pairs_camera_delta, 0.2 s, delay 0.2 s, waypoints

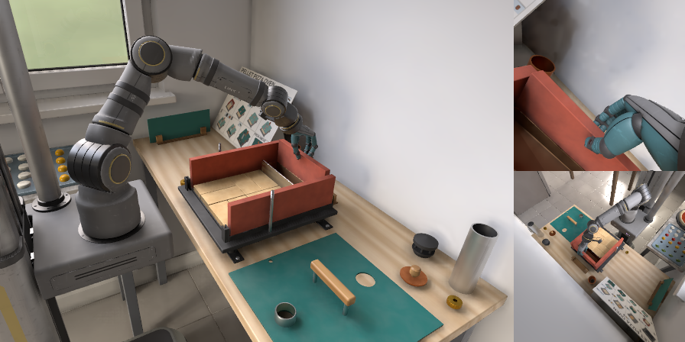R 137 -49 1046, 2 86 51, 88 -26 40, 13, tips 13 26 104, 17 51 106, 3 52 105. Base. Camera 601, 4 -88 -48

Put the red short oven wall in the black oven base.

position x=+4 y=+2 z=+2 grip=-13 thumb thumb_x=+2 thumb_y=+16 thumb_z=-6 index index_x=+0 index_y=-10 index_z=-3 middle middle_x=+0 middle_y=-4 middle_z=-2 | base forward=+0 left=+0 turn_left=+0.0
